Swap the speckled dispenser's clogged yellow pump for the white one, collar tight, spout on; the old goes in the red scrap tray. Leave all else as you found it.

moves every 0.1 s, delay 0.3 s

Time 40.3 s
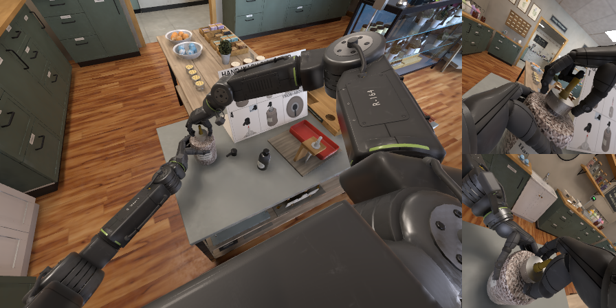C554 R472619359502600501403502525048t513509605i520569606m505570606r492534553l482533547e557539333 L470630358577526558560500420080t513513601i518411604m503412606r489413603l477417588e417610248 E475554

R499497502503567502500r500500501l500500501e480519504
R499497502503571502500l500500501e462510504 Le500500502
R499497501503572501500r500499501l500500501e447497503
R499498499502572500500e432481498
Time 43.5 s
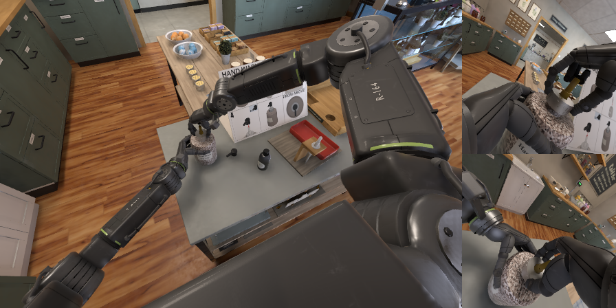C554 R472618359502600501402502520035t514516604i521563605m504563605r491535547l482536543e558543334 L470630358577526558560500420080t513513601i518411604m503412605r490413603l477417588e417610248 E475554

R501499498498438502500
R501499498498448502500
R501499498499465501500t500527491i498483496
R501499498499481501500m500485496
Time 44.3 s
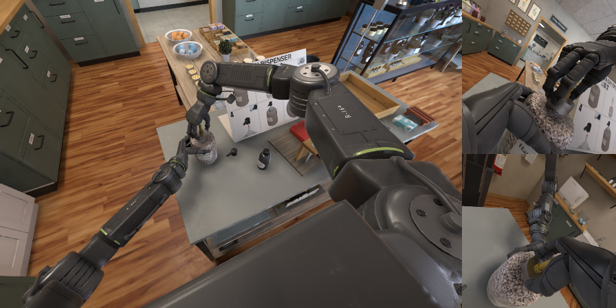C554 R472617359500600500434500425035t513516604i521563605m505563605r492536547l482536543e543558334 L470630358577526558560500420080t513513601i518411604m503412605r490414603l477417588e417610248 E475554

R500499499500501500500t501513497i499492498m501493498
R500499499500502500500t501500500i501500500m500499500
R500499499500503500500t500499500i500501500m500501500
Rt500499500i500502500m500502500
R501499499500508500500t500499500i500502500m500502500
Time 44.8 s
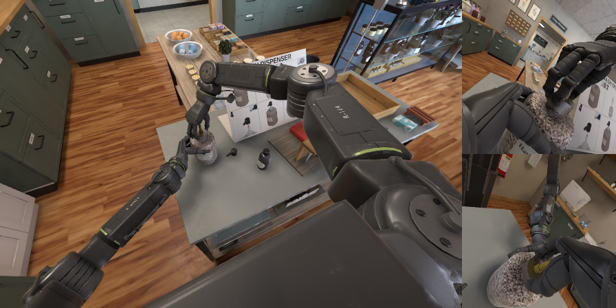C554 R472617359500600500434499425036t513515604i521564605m504564605r492536547l482536543e543558334 L470630358577526558560500420080t513513601i518411604m503412605r490414603l477417588e417610248 E475554

R500499499500520500500t500498500i500502500m500503500e517494500
R501499499500536499500t500493500i499505500m500505500r500498502l500499503 Lr500503501
R501499499501551500500t500495500i499503500m501503500r500498503l500499502
R501499498501560500500t500497500r500498505l501498505e540474498
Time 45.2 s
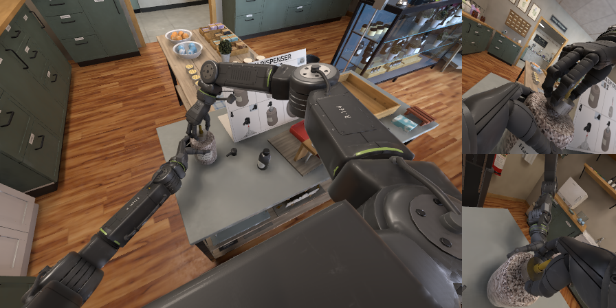C554 R472617359500600500427500431041t513513604i521566605m504566606r492536547l482536543e545557334 L470630358577526558560500420080t513513601i518411604m503412605r490414603l477417588e417610248 E475554

R500498498500561501500l500499502
R499498497500559502500t500501500l501498503
R500498497500554503500r500500502l500499502
R500498496500548503500e496464497
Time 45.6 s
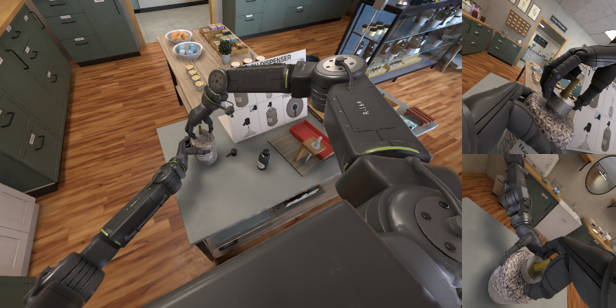C554 R472618360503600501401503484049t513508604i521570605m505569606r492534552l482534547e557550334 L470630358577526558560500420080t513513601i518411604m503412605r490414603l477417588e417610248 E475554

R500498495499545502500r500500502e501493499
R499498496500551502500r500500502l500500501e502519502
R499498500501560502500l500500501e495523503
R499497502503568502500 Le501500501
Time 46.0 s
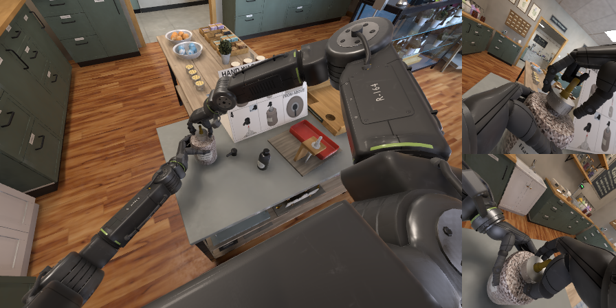C554 R473618359502600499408502540048t513509604i521570605m505569606r492534554l482533549e557539333 L470630358577526558560500420080t513513601i518411604m503412605r490414603l477417588e417610248 E475554

R498497502503571502500
R498497501502572501500e448499503
R499498499501571500500e435484499
R500498499501571499500e424470492
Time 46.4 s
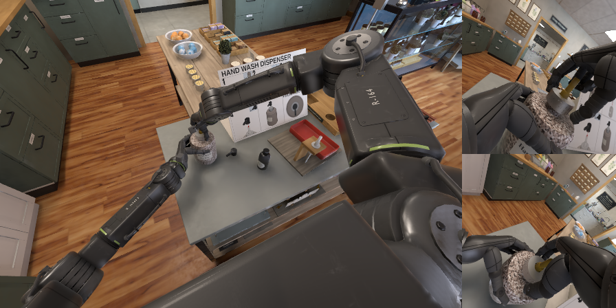C554 R472618359500600498464502593048t513509604i521570605m505570606r492534555l482533550e553544334 L470630358577526558560500420080t513513601i518411604m503412605r490414603l477417588e417610248 E475554

R501498499501571498500e420469485
R501497499502565498500e426473480
R500496499502556498500t500502500i499498500m500498500e438479478
R500496499501540499500t500507500i499493500m500495500e456486482
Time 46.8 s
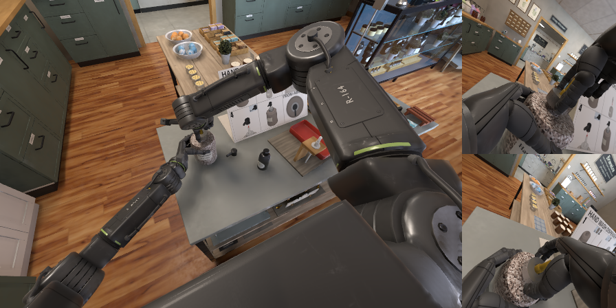C554 R472619359499600498531502595048t513509604i521570605m505569606r492534555l482533550e533538333 L470630358577526558560500420080t513513601i518411604m503412605r490414603l477417588e417610248 E475554

R500497499501524499500i500490500m500495500e472494488
R500498498500512499500t500505500i500495500m500494500
Rt500499500i500499500m500494500
Rt501503499i499497499m500498499
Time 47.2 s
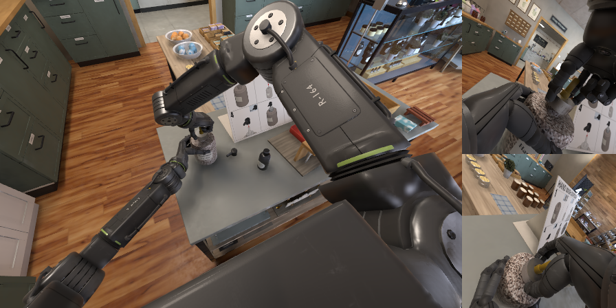C554 R472618359499600500573500568040t512513605i520564606m505566606r492534555l482533550e517532327 L470630358577526558560500420080t513513601i518412604m503412605r490414603l477417588e418610248 E475554

R500499499500500500500t502518497i499489498m500492497r500500499l501501499
R500499499500489500500t503528493i499485497m500488496r500500497l501500498
R500499499500475500500
R501499499500458500500t503528492i498484496m499486496l500500498
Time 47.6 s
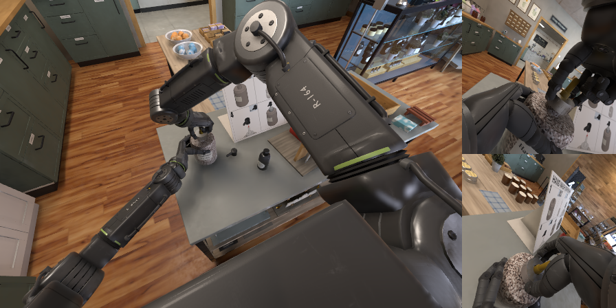C554 R472618359500600500576500565037t512513604i520563605m505563605r492534555l482533549e515532327 L470630358577526558560500420080t513513601i518412604m503412605r490414603l477417588e417610248 E475554

R501499499500444500500r500500498l500500498e538489510
R501499499500435500500t504532490i498482496m499485495r500500498e556499515
R501499498499430500500t504536487i498481495m500485494r500500498l501501498e573518519
R501499498500428501500r500500498e581533517
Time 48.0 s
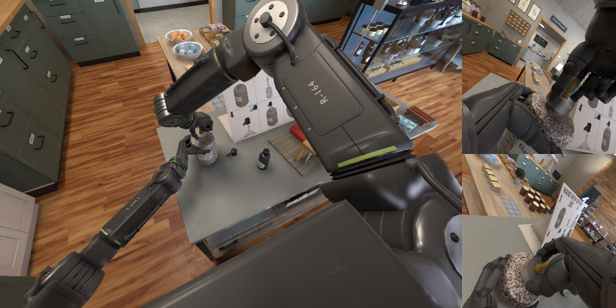C554 R472618359500600500546500589035t512514604i520562605m505562605r492534552l482533547e522529328 L470630358577526558560500420080t513513601i518412604m503412605r490414603l477417588e417610248 E475554

R501499499500428501500t504533489i498482495m500485495r500500498l500501498e578535511
R502499499501428501500t504530490i498482495m500486495r500500498e567527503
R502499499501428501500t503528492i498484496m500487496r500501498l500500498
R502499498501435501500t502526493i498485497m501489497l500501499
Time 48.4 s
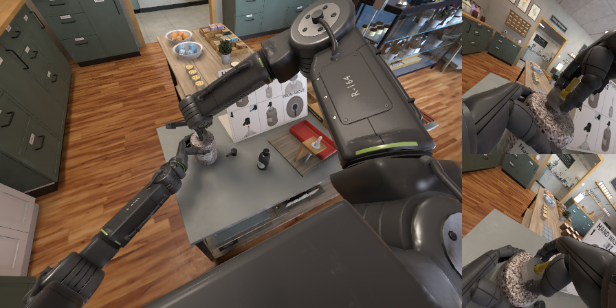C554 R472618359501600498470502596035t512515604i520562606m504562605r492534550l483534545e545535333 L470630358577526558560500420080t513513601i518412604m503412605r490414603l477417588e417610248 E475554

R502499499500444502500t501524494e513497498
R501499500500451502500t502523494r499501499
R501499501500453502500i499484496m500487496
R501499501500450502500t502522494
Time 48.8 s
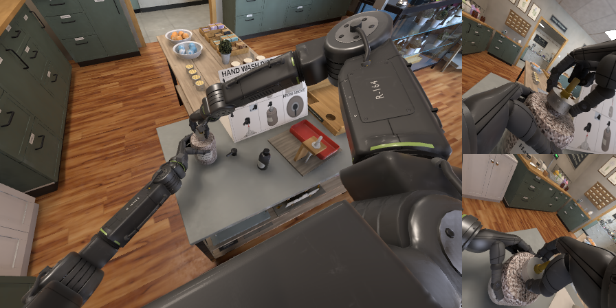C554 R472617358502600499414502550035t512516604i520564606m505564605r492535548l482535543e556536333 L470630358577526558560500420080t513514601i518412604m503412605r490414603l477417588e417610248 E475554

R501499500500445502500t501523494r500501499
R501499500499438502500t501525493i498483496
R501499499498434502500t501528491i497482495m499486495e462536504
R501499499498438502500i497481495
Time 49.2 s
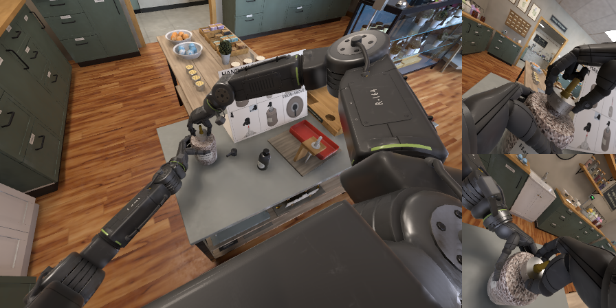C554 R472618359502600501401502490035t514516604i521563605m505563605r491536547l482535543e559547334 L470630358577526558560500420080t513514601i518412604m503412605r490414603l477417588e417610248 E475554

R501499498498448502500t500528491m500485495
R501499498499465501500t501530490i498480495
Ri498479495m500484495
Rt501530490i498480495
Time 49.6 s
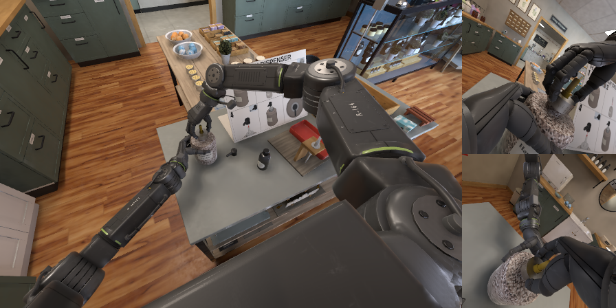C554 R472617359500600501423501436035t514516604i520564605m505563605r491536547l482535543e548557335 L470630358577526558560500420080t514514601i518412604m503412605r490414603l477417588e417610248 E475554

R501499499t501526492i498482496m500486496
hold
hold
Rt502525493i497483496m500486496
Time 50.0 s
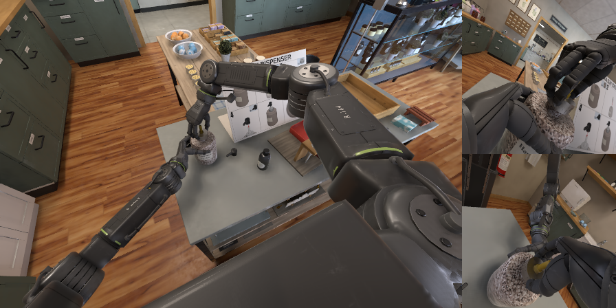C554 R472617359500600500434500425035t512516604i521563606m505563605r491536547l482535543e543558334 L470630358577526558560500420080t514514601i518412604m503412605r490414603l477417588e417610248 E475554

R501499499499501500500t501513497i498491498m500493498
R501499499499502500500t500501500i500500501m499500500
R501499499500503500500t500499500i500501500m500501500
Rt500499500i500501500m500501500
R500499499500508500500t500498500i500502500m500501500
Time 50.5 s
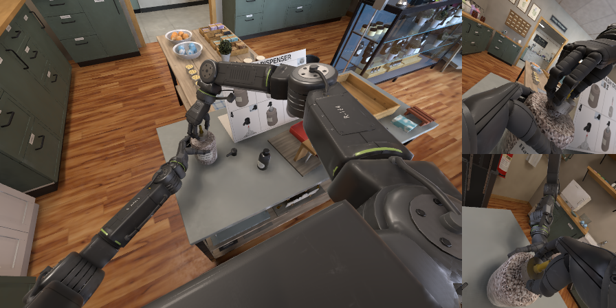C554 R472617359500600500434500425038t511515604i521565606m505565606r491536547l482535543e543558334 L470630358577526558560500420080t514514601i518412604m503412605r490414603l477417588e417610248 E475554

R500499499500520500500t500497500i500502500m500502500e516494501
R501499499500536500500t501493500i500506500m500506500r500499503l500500501
R501500499500552500500t501495500i499503499m500505499l501498503
R501499498500560500500t501498500m500502499r500498506l500498504e540476497
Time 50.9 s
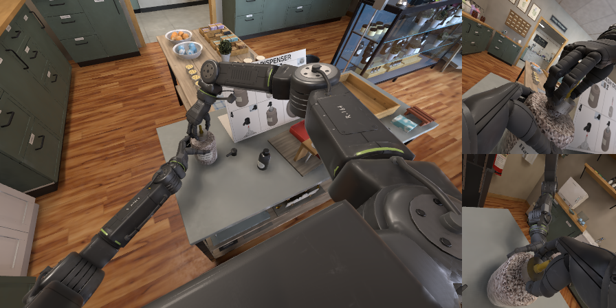C554 R472617359500600500424500435042t511512604i521567606m506567606r491536547l482535543e545557334 L470630358577526558560500420080t514514601i518412604m503412605r490414603l477417588e417610248 E475554

R500499498500562501500m500499500r500500504l500499502
R499498497500559502500r500500502l500500501e511454497
R499498497500554503500m500499500r500500502l500500501e498453497
R499498496500548503500e494467498
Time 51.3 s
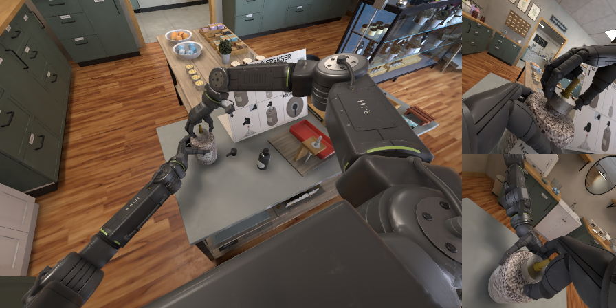C554 R473618360503600501401503485049t512509604i520570605m506570605r492534552l482533547e557550334 L470630358577526558560500420080t513514601i518412604m503412605r490414603l477417588e417610248 E475554

R499498495499545502500l500500501e502494499
R499498496500551502500r500500502l500500501e503515501
R499498499501560502500l501500501
R498497502502567502500l501500501 Lt498490502i499511503m501505501r500502500
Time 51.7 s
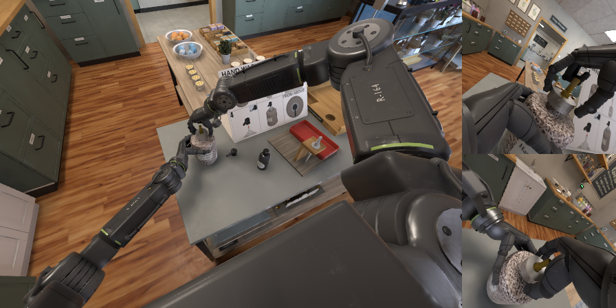C554 R473618359502600499408502540048t512509604i520570605m506569605r492534554l482533548e558539333 L470630358577526558560500420080t513514601i518412604m503412605r490414603l477417588e417610248 E475554

R498497502503570501500l500500501e462509505
R498497500502572501500l500500501e448498504
R498498499502572500500l500500501e433481499
R499499498502572499500e423471492
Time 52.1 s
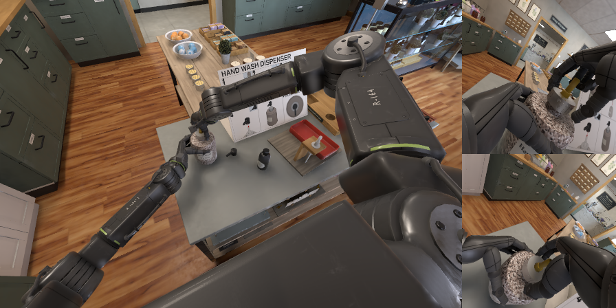C554 R473617359501600498454502589048t512509604i520570605m506569605r492534555l482533549e554544334 L470630358577526558560500420080t513514601i518411604m504412605r490414603l477417588e416610248 E475554

R500499499502571498500e421469485
R500497499502565498500e427473480
R500496499501555498500t500502500i500498500m500498500e438478478
R500496498501539499500t500507500i500492500m500493500e455486482
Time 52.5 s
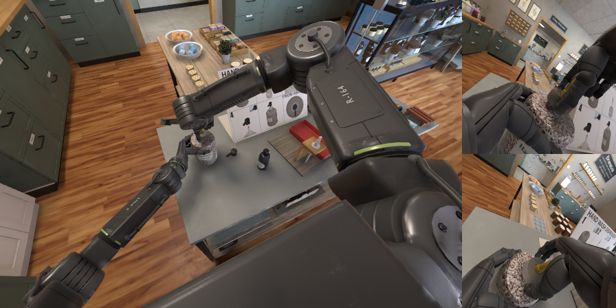C554 R472618359499600499531502595048t512509604i520570605m506569605r492534555l482533550e533538333 L470630358577526558560500420080t513514601i518411604m504413606r490414603l477417588e417610248 E475554

R500496498500524499500t500502500i500498500m500497500e472493488
R500498498500512500500t501513499i499494500m500494499r500500499l500500499
Rt502525494i499490498m499491497r500500497l500500498
R501499499500502500500t504536487i498483496m499484494l501500498
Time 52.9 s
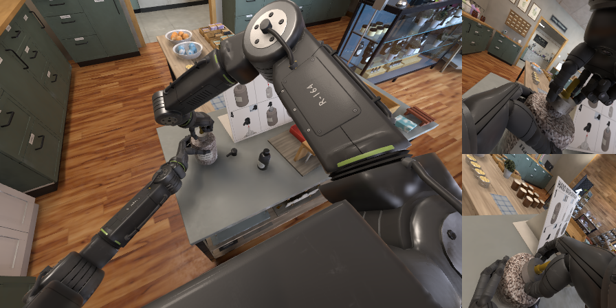C554 R473617359500600500573500568040t512512605i520565605m506565605r492534555l482533550e517532327 L470630358577526558560500420080t513514601i518411604m504413606r490414603l477417588e417610248 E475554

R501499500500500499500t503534488l501501498
R502499500500490499500t504535486i498481495m500481494r500500498l501501498
R502499500500476500500r500500498
R502499500500458500500r500500498l500500498
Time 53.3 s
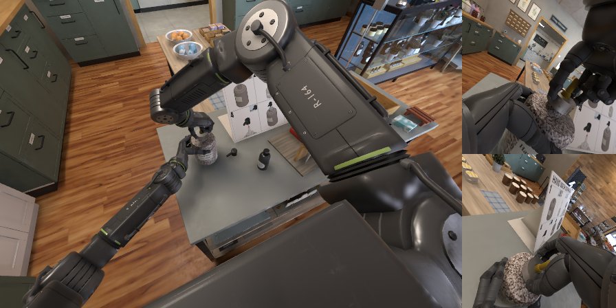C554 R472617359500600500576500565035t513516604i520563605m505564604r492534553l482534547e516532327 L470630358577526558560500420080t513514601i518412604m504413606r490414603l477417588e417610248 E475554

R502499500500443500500t503535487i498483496r500500498l500500498e539489510
R501499499500434500500t503535487i498485496m499484495r500500498e556500515
R501499498500429500500t503534489i498486497m499486496r500500498l500500498e573518519 Lt500490502m500504501r500502501
R501499498500428501500t502531490i499488497m499487496r500501498e582533517
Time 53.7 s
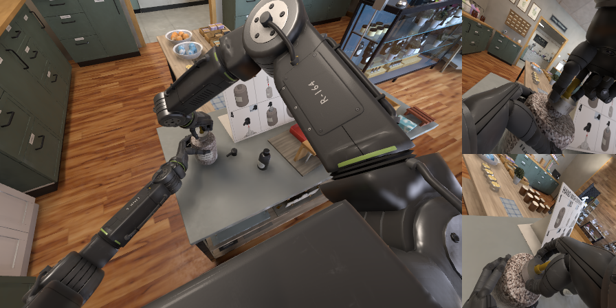C554 R472617359500600500547500588035t513515604i520561605m506562605r492534550l482534545e522529328 L470630359577526558560500420080t513514601i518412604m504413606r490414603l477417588e417610249 E475554

R502499499500427501500t502529491m500488496l500501499e578535511
R502499500501427501500t502527492i499488497
R502499500501427501500r500501499e547514499
R502499499501434501500t501528492
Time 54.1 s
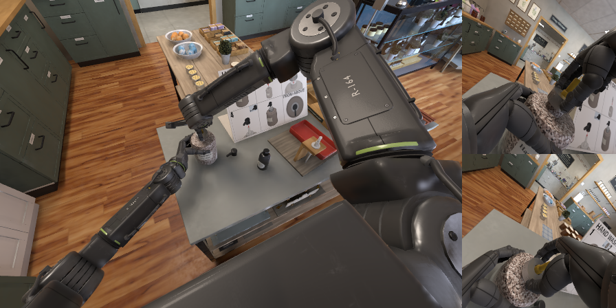C554 R472617359501600498471502596035t513515604i520562605m505563605r492535548l482534543e545535334 L470630358577526558560500420080t513514601i518412604m504413606r490414603l477417588e417610248 E475554

R502499500501443502500t501530491i498486497m500486496
R501499501501451503500t501531489i498484496m500484495r499501499e509511500
R501499502501453502500t502533488i498482496m500482494
R501499502501450502500
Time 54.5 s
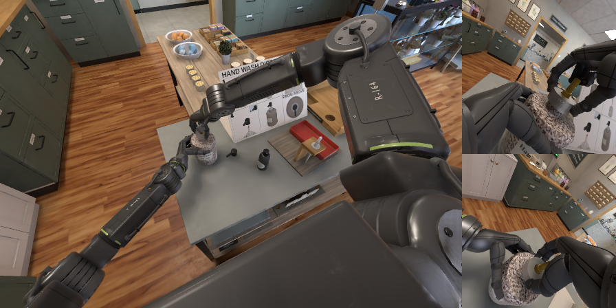C554 R473618359503600499414503550035t513517604i520564605m505564605r492536547l482535543e556537333 L470631358577526558560500420080t513514601i518412604m504413606r490414603l477417588e417610248 E475554

R501499501500444502500
R501499501499438502500t501533488m499483495
R500499500498434502500e463533503
R500499499498438502500t501532489i497483496
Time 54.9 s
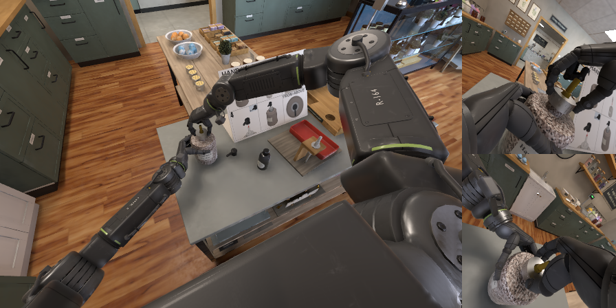C554 R473617359503600501400503499035t514516604i521563605m506564605r491536547l482535543e559547334 L470630359577526558560500420080t513513601i518412604m504413606r490414603l477417588e417610249 E475554

R500498499498447502500
R500496499499464502500t501530490m499483495
R500494499
hold
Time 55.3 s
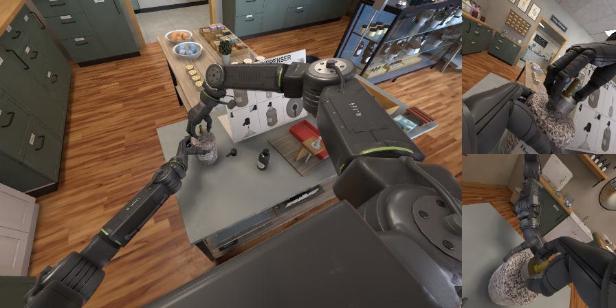C554 R473617360501600500423501437035t513517604i520564605m506564605r491536547l482535543e547556335 L470631358577526558560500420080t514513601i518412604m504413606r490414603l477417588e417610248 E475554

hold
Rt502529490i498484496
hold
hold
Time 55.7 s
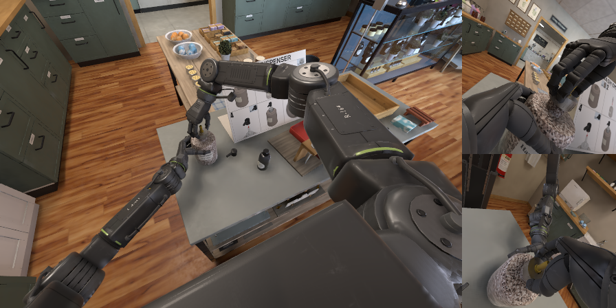C554 R473616359500600500434500425035t512516604i520563605m505564605r491536547l482535543e543557334 L470631358577526558560500420080t514513601i518412604m504413606r490414603l477417588e417610248 E475554

R500499498i498485497m500485495
hold
R500496498500502500500
R500491497500504500500
R500481496500508500500t503529491
R501472496500511500500t503528491
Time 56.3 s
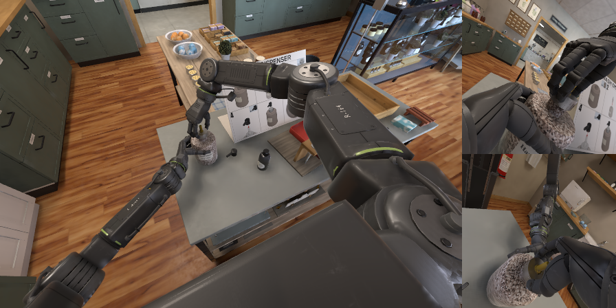C554 R473616359500600500434500425035t511516604i520563605m505564605r491536547l482535543e543557334 L470631358577526558560500420080t514513601i518412604m504413606r490414603l477417588e417610248 E475554

R502463496500514500500i499486496e519479501
R505461494500515500500i499486497e523476499
R514468487500516500500e534479497
R525479477500516500500e547484493
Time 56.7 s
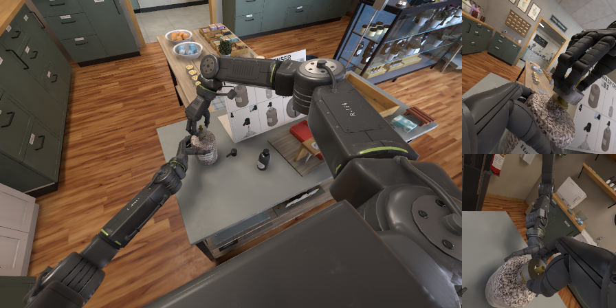C554 R473610359500600500428500431035t511516604i520563605m506564605r491536547l482535543e548553335 L470631358577526558560500420080t514513601i518412605m504413606r490414603l477417588e417610248 E475554

R536493468499516500500e558491488
R542506462499516501500e562495483
R541524463499516501500t503527492
R536539467499516500500
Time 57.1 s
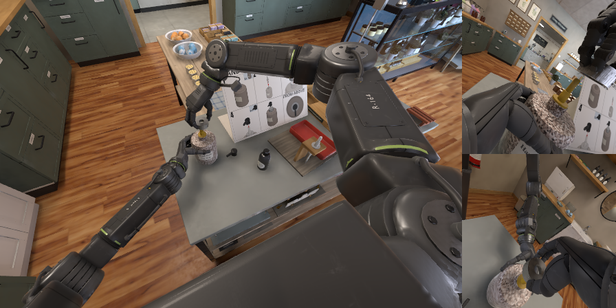C554 R478601354501600501417501445035t511516604i521563605m506564605r491536547l482535543e562546333 L470630358577526558560500420080t514513601i518412605m504413606r490414603l477417588e417610248 E475554

R529551473499516500500
R523558478499515500500
R517563483500515500500e513520493
R512566487500515500500e504520497
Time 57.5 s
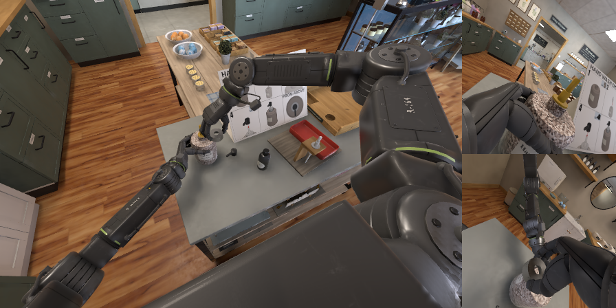C554 R490609344500600501408500461035t511516604i521563605m506564605r491536547l482535543e578548327 L470630358577526558560500420080t514513601i518412604m504413606r490414603l477417588e417610248 E475554

R508567491500516500500t504527492i497487497m499486496e495521501
R505565493500515500500e490522503
R503556495500512500500e487522504
R501545497501508500500t504528492e489519503
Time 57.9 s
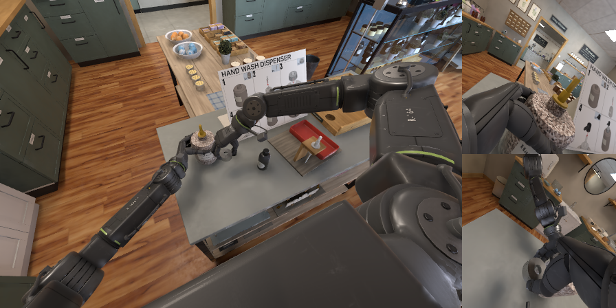C554 R495629339500600500403500477035t511516604i521563605m506564605r491536547l482535543e581555326 L470630358577526558560500420080t514513601i518412604m504413606r490414603l477417588e417610248 E475554

R500530498501505500500e491515502 Lt498490502i499512503m499504500r501501500
R500518499t502522494i499489498m500489497e493508502
R500509499t500508499i500496499m500496499
R500504499t499500500i500501500m500501500
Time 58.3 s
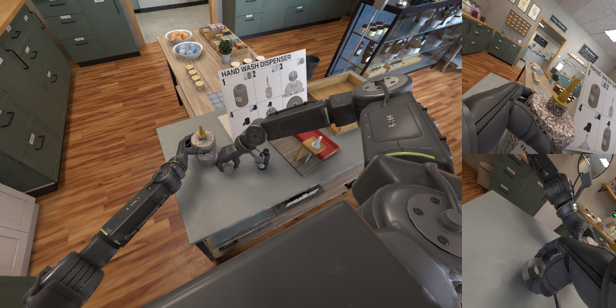C554 R497647338500600499401500490035t513516604i519563605m505563605r491536547l482535543e578561327 L470630358577526558560500420080t514513601i518412604m504413606r490414603l477417588e417610248 E475554

Rt499499500i500501500m500502500
Rt500499500i500502500m500502500
Rt500498500i500502500m500502500
Rt500494500i500506500m500505500r500499501l500500501
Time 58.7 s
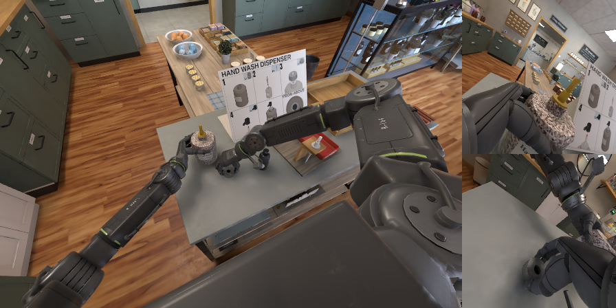C554 R497651338500600500400500492038t513514605i520564605m505565605r491536547l482535543e577562327 L470630358577526558560500420080t513513601i518412605m503413606r490414603l477417588e417610248 E475554

Rm500505500r500500503l500499503
Rt500496500i500503500m500502500r500499503
Rt500499500r500499506l501498505
Rt500501500
Rr500500503l500500502 Lt499490502r499502500
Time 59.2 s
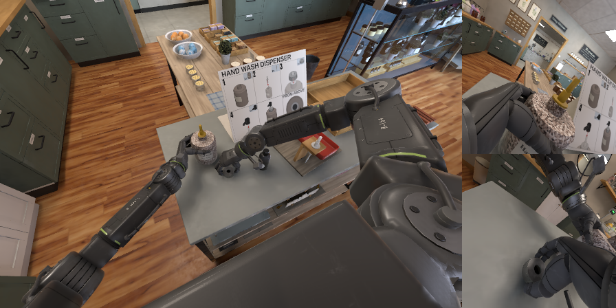C554 R497651338500600500400500492049t513508605i520570605m505570605r491536549l482534545e577562327 L470630358577526558560500420080t513513601i518412605m503413606r490414603l477417588e417610248 E475554

Rr500500502l500500502
R499499498
hold
Rr500499501
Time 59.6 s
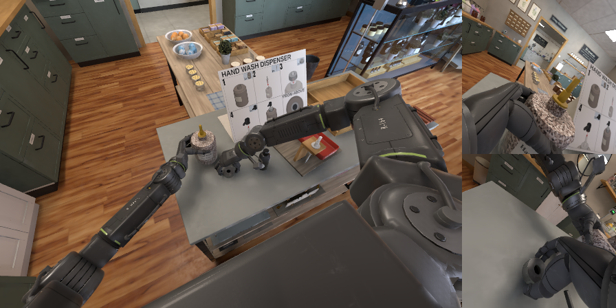C554 R497651338500600500400500492049t513509605i520570605m505569605r491535554l482533549e577562327 L470630358577526558560500420080t513513601i518412605m503413606r489414603l477417588e417610248 E475554

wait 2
R499492499
R499483499t500502500i500497500m500497500
R499466499500499500500t500508500i500492500m500492500
R499451500500497500500t500511500i500489500m500489500
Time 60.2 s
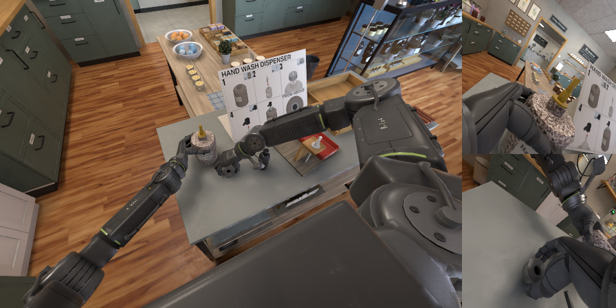C554 R496650338500600500400500492049t513509605i520570605m505569605r491534555l482533550e577562327 L470630358577526558560500420080t513513601i518412605m503413606r489414603l477417588e417610248 E475554

R497438501500496500500t500509499i500496500m500496499r500500499l500500499e513474496
R495431502500495500500t500500499i500499500m500499500r501500500l501500500e512471496
R491428505500495500500t500502500i500497500m500498500e506473498
R487429509500495500500t501509498i500493499m500494499r500500499e500475500
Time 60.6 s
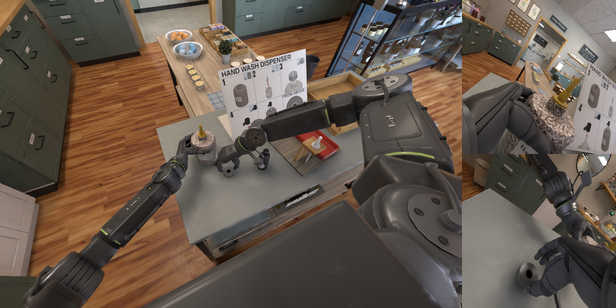C554 R496639338500600500401500490032t513516605i520561605m505561605r491534555l482533550e581556326 L470630358577526558560500420080t513513601i518412605m503413606r489414603l477417588e417610248 E475554

R481432514499495500500t502524493i499487497m500488496r500500498l500500498e490477505
R475437519499495500500t500501500i500499500m500499500r499500500l499500500
R468449526499495500500t499494502
R462463531500495500500l500500501
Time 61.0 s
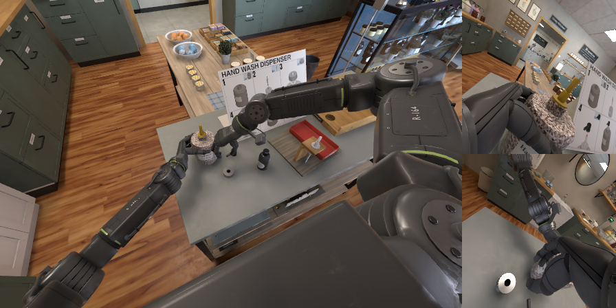C554 R493617341500600501401500485022t513522604i520557605m505557605r492534555l483533550e582548325 L470630358577526558560500420080t513513601i518412605m503413606r489414603l477417588e417610248 E475554

R458479534500495500500r500500501
R458491533500495500500i500501500e449501516
R467499525500496500500
R477504517501497501500
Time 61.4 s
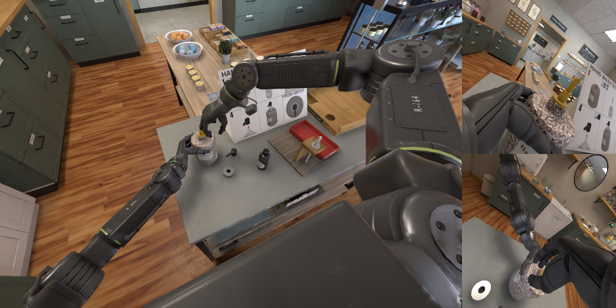C554 R481601351500600500402500478024t512521604i520557605m505558605r491534555l482533550e571544330 L470630358577526558560500420080t513513601i518412605m503413606r489414603l477417588e417610248 E475554

hold
R495503503
hold
hold
